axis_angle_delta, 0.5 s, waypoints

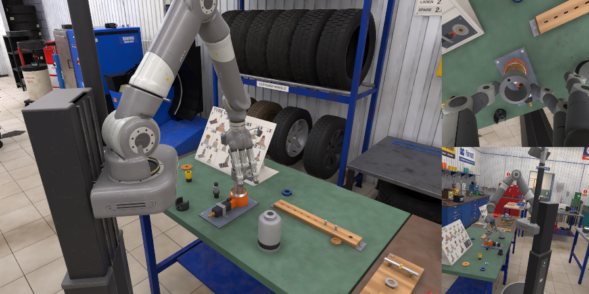R 388 312 166, 3 0 -100, 22 -98 0, 53, tips 0 -40 176, 30 100 175, 0 37 178, -30 99 175. Base. Camera 229 -784 752, 8 91 -40, 100 -9 -2

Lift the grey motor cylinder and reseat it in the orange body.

position: 0.0 0.0 -0.6; rotation: 0.47 -0.84 -0.28 0.2; gripper: 3.9; thumb: 0.0 1.6 -0.4; index: 0.0 0.0 0.0; middle: 0.0 -2.3 -0.6; ring: 0.0 0.0 0.0
base: 0.0 0.0 0.0
